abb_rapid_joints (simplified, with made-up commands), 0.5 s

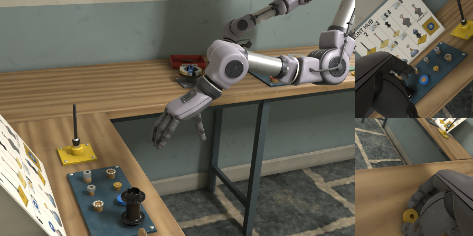R joints -38 36 111 57 -40 -47, 233 -351 797, 0 0 -100, 73 68 -1, 24, tips 15 25 125, 22 64 126, 5 65 126, -11 40 66, -27 37 59. L joints 22 22 83 23 -68 -3, 593 425 960, 0 0 -100, -100 0 0, 96, tips 15 12 123, 26 -105 124, 5 -106 125, -16 -106 122, -40 -102 103. Torso joints 570. Base. Camera 860 1470 1524, -22 -88 -43, -97 22 5
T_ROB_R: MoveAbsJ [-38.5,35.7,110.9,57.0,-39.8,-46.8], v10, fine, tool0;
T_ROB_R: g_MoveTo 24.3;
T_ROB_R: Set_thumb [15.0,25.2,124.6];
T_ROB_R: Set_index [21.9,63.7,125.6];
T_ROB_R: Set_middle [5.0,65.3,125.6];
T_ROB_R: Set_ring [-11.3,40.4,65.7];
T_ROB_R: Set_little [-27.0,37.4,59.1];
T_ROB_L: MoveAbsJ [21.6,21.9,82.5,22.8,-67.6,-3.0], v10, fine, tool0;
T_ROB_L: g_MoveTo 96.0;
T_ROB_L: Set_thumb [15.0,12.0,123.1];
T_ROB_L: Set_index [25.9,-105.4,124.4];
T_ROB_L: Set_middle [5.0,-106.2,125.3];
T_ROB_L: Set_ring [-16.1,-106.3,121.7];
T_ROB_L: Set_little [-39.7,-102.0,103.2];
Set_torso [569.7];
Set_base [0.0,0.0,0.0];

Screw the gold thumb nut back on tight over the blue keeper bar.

T_ROB_R: MoveAbsJ [-39.7,37.2,112.7,56.5,-39.2,-44.6], v20, fine, tool0;
T_ROB_R: g_MoveTo 6.5;
T_ROB_R: Set_thumb [16.0,39.1,121.5];
T_ROB_R: Set_index [22.0,61.0,124.5];
T_ROB_R: Set_middle [5.0,58.8,123.5];
T_ROB_R: Set_ring [-11.4,40.4,60.6];
T_ROB_R: Set_little [-27.0,37.4,56.1];
Set_base [-0.1,0.0,0.0];
